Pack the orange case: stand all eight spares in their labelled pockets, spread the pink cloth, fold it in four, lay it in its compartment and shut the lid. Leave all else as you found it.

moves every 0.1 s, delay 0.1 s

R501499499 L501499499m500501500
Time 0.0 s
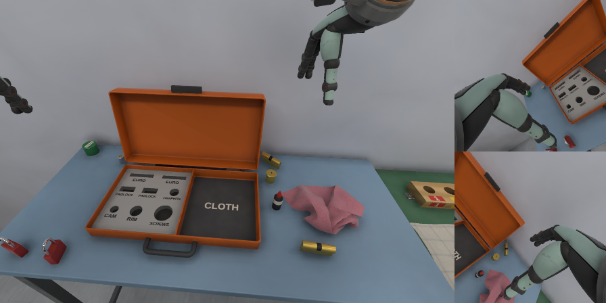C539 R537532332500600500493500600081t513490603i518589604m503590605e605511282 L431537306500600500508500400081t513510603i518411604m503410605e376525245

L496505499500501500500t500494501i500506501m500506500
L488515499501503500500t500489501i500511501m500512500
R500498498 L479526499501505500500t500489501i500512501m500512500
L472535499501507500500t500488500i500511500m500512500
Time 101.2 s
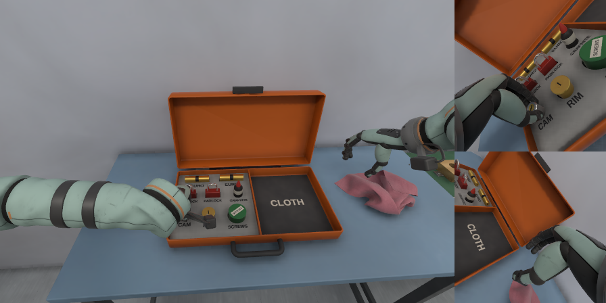C539 R576581339496600507456491589044t512511605i518567605m503568605e632537255 L477613327499600505507505400012t513474605i518450605m504449606e406560290

hold
hold
hold
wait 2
L499500499
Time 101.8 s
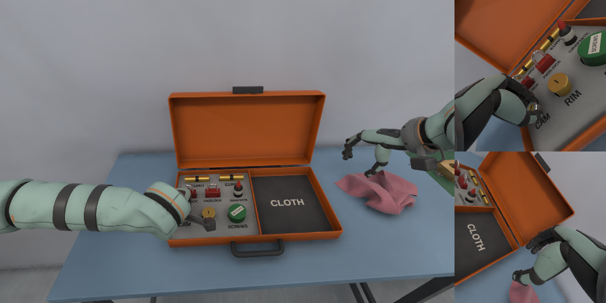C539 R576581339496600507456491589044t512511605i518567605m503568605e632537255 L477615327499600505507505400012t513474605i518450605m504449606e406561290

hold
Lt501491497i499506498
Lt502490497i499507498m500505498
Lt502488496i499508497
Lm500506497
hold
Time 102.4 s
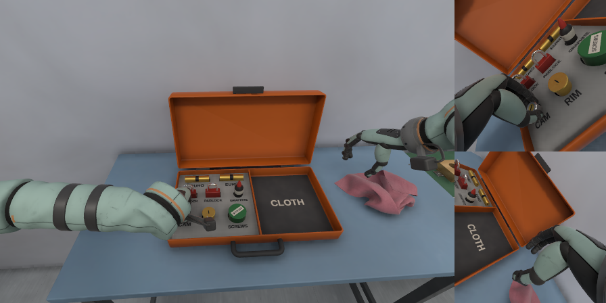C539 R576581339496600508456491589044t512511605i518567605m503568605e632537256 L477615327499600505507505400012t514474604i517450606m503449606e406561290

hold
Lt501488497
hold
hold
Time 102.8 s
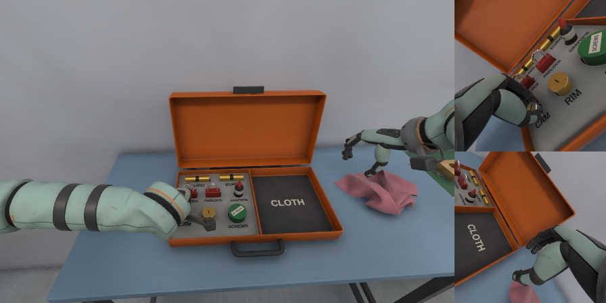C539 R576581339496600508456491589044t512511605i518567605m503568605e632537256 L477615327499600505507505400011t514474604i517450605m503450605e406561290

Lt500492498i500505498m500503499
Lt500498500i500501500m500501500
Lt500501500i500499500m500499500
Lt500502500i500499500m500499500
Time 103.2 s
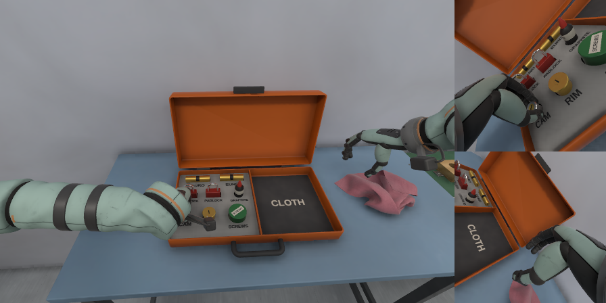C539 R576581339496600508456491589044t512511605i518567605m503568605e632537256 L477615327499600505507505400012t514474605i518449605m503449606e406561290

Lt500503500i500499500m500498500
Lt500504500i500498500m500498500
Lt499509500i500492499m500492499
Lt498510500m501493499
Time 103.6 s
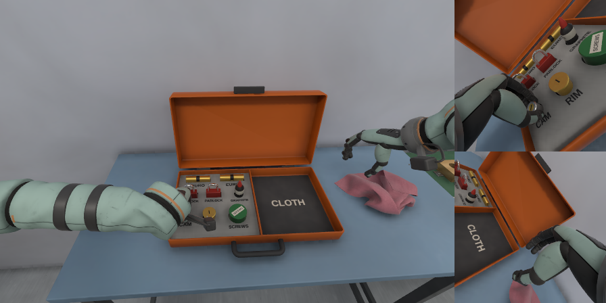C539 R576581339496600507456491589044t512511605i518567605m503568605e632537255 L477615327499600505507505400015t515475604i518447606m503447606e406561290

Lt498510500i500495500
Lt498508500m501498500
L499496499t498506500
L500483499500502500500
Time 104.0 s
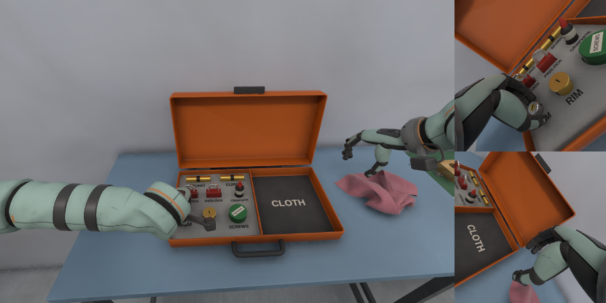C539 R576581339496600508456491589044t512511605i518567605m503568605e632537255 L477615327499600505507505400030t513483604i518440605m504440605e406561290

L501469501500505500500t499504500i500495500m500495500
L502457504501509499500t500504500i500492500m500492500
L505451506502512499500t501502500m500493500
L507450509502515499500
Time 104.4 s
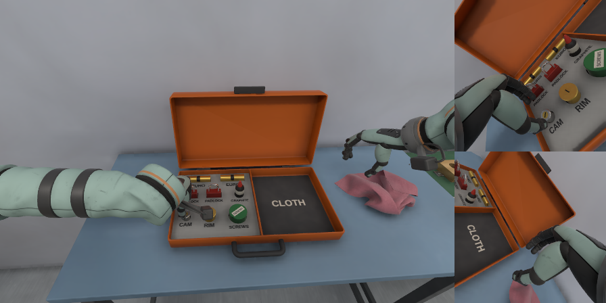C539 R576581339496600507456491589044t512511605i518567605m503568605e632537255 L478603328500600506500506400040t512488604i518436606m504436605e404554289

L507454512502516499500
L507462511502514499500
L505472507502510499500
L502486503501505500500
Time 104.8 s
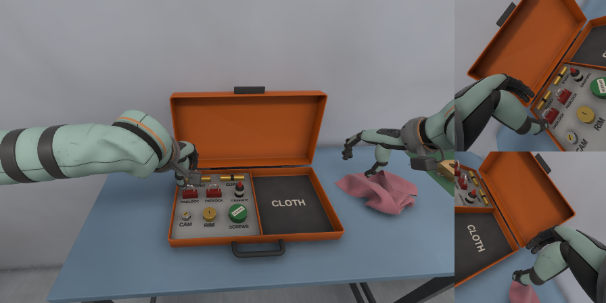C539 R576581339496600508456491589044t512511605i518567605m503568605e632537255 L482584333502600508478508403044t513489604i518432606m504432605e403546288

hold
hold
hold
B500497500
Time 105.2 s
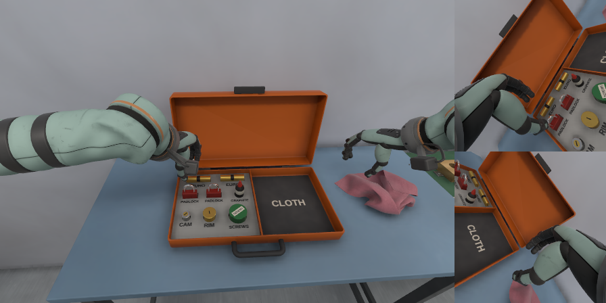C539 R576581339496600508456491589044t512511605i518567605m503568605e632537255 L482581334502600509473509404044t513489604i518432606m504432605e403545288

B499488500
L500498499 B499477499
B499467499
B498458499
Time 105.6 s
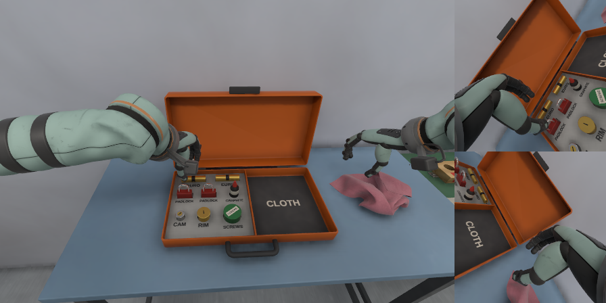C539 R577580339497600508456492589044t512511605i518567605m503568605e633537255 L483581334503600509474509404044t513489604i518432606m504432605e403545288

B497449499
B497443499
B497439499
B497436498
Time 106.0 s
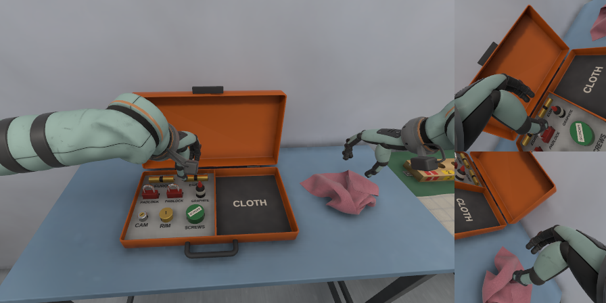C539 R576581339496600508456491589044t512511605i518567605m503568605e629537255 L482581334503600509474509404044t513489604i518432606m504432605e399545288

B497434498
B497434499
B497437499
B498442498
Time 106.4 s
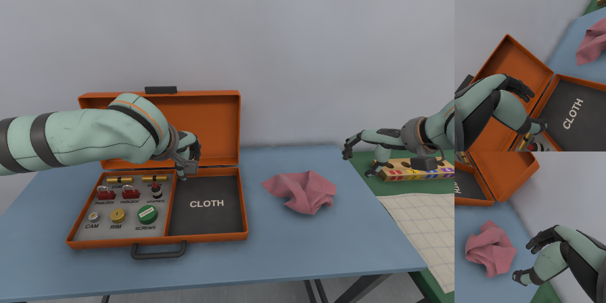C539 R576581339496600507456491589044t512511605i518567605m503568605e628537255 L482581334502600509474509404044t513489604i518432606m504432605e399545288

B498449498
B498456499
B498464500
B499474500
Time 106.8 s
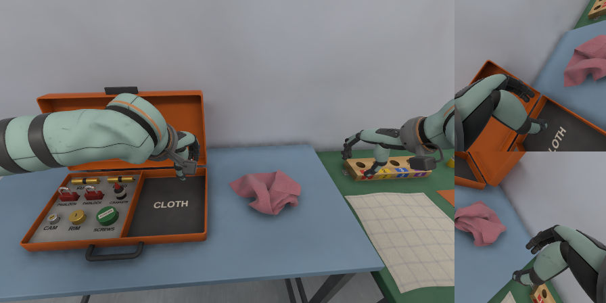C539 R575581339496600507456491589044t512511605i518567605m503568605e629537255 L481581334502600509474509404044t513489604i518432606m504432605e399545287

B499485499
hold
hold
hold
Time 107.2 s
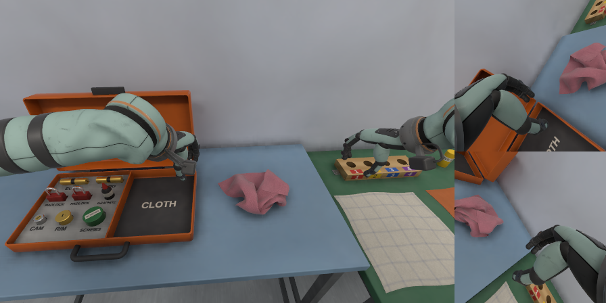C539 R575581339496600507456491589044t512511605i518567605m503568605e631537256 L481581334502600509474509404044t513489604i518432606m504432605e401545287

hold
hold
hold
hold
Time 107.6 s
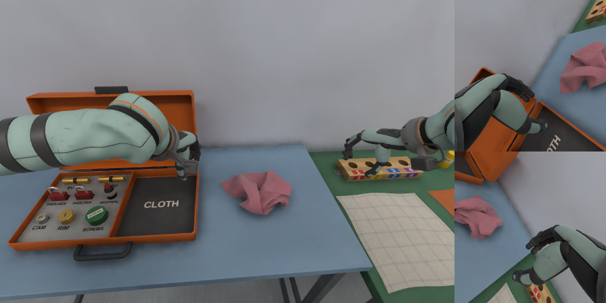C539 R576581339496600508456491589044t512511605i518567605m503568605e632537255 L482581334502600509474509404044t513489604i518432606m504432605e403545288

hold
hold
L505506506499500500500
L512515513499499500500
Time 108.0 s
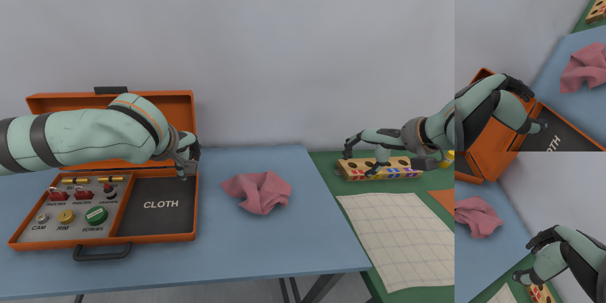C539 R576581339496600508456491589044t512511605i518567605m503568605e632537255 L483581335503600509474509404044t513489604i518432606m504432605e403545288

L518522520498498501500
L521526525498498501500
L523529526498498500500
L523529526498498500500
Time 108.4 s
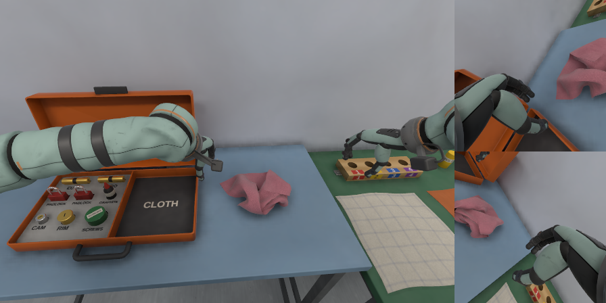C539 R576581339496600507456492589044t512511605i518567605m503568605e632537255 L491592345501600505476505403044t513489604i518432606m504432605e412551293

L522528526498498500500
L521527525498499500500
L517523520499499500500
L512516514500499500500
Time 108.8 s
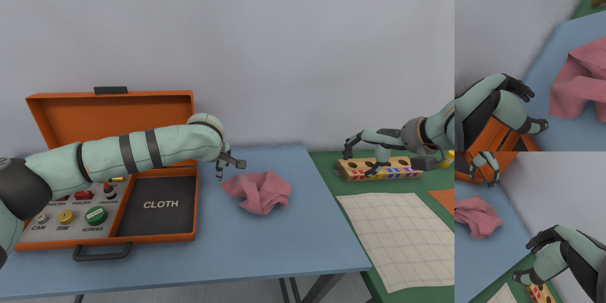C539 R576581339496600508456491589044t512511605i518567605m503568605e632537255 L500605356500600500478500402044t513489604i518432606m504432605e427559298

L506507507500499500500
L501501501
hold
hold
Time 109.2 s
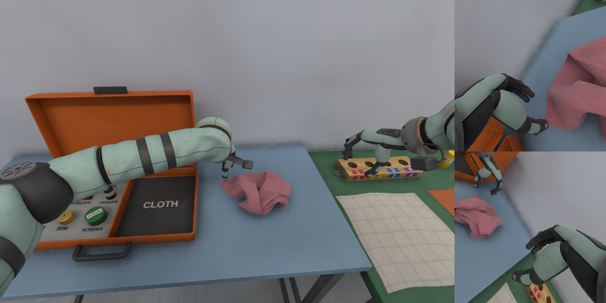C539 R576581339496600508456491589044t512511605i518567605m503568605e632537255 L503608359500600499479499402044t513489604i518432606m504432605e433561299

R499501497499501506500 L500506499
R500504495498502512500 L500515499
R500504494497502514500 L499518499
R500504494497502514500 L499518499
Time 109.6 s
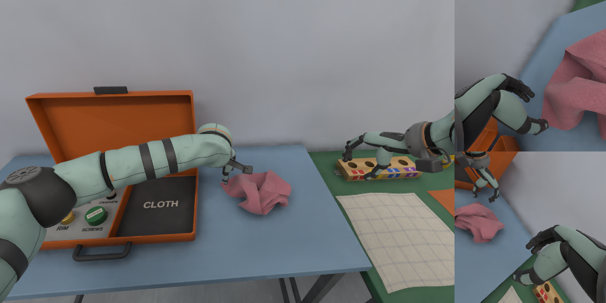C539 R576582337485599505459489590044t512511605i518567605m503568605e632536253 L503613359500600500479500402044t513489604i518432606m504432605e433564299

R499504495498502514500 L499517499
R499504495498501514500 L499515499
R499504494497501514500 L499508499
R500504495497502513500
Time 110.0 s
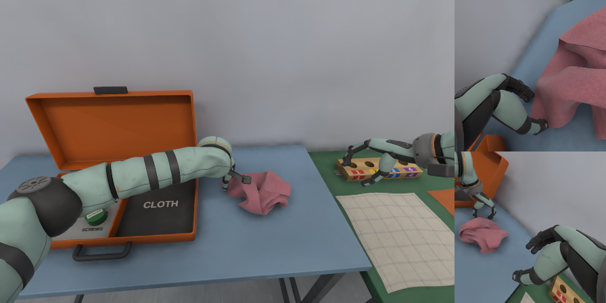C539 R575584335464593502464484592044t512511605i518567605m503568605e633534250 L503620359500600500479500402044t513489604i518433605m504432605e434568298

R500502497499502508500
R499500498
Lt500500501
Lt500496501i500503500m500503500
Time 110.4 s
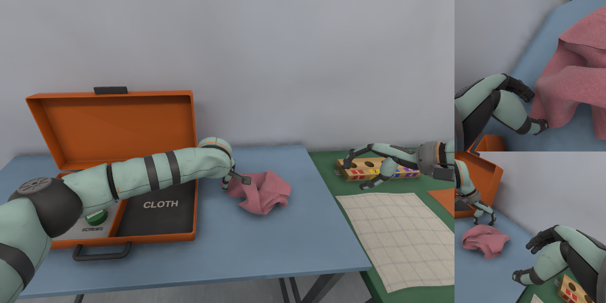C539 R575586335455589501467482593044t512511605i518567605m503568605e633534248 L503620359500600500479500402045t513489604i518432605m504432605e434569298

R499498499 Lt500494500i500505500m500505500
Li500505500
Li500505500m500505500
Lt500496500i500506500m500505500
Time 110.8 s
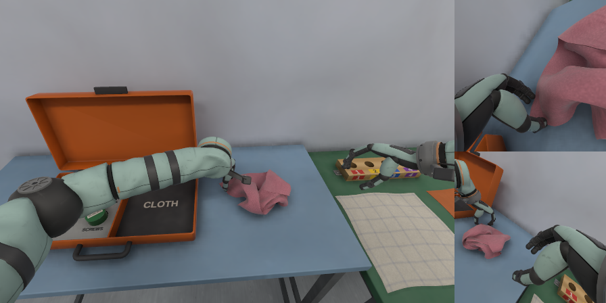C539 R575586335455589501467482593044t512511605i518567605m503568605e633534249 L503620359500600500479500402036t513486604i518437606m504437605e434569298

Lt500496500i500506500m500505500
Lt500496500i500506500m500505500
Lt500496500i500506500m500505500
Lt500496500i500506500m500505500
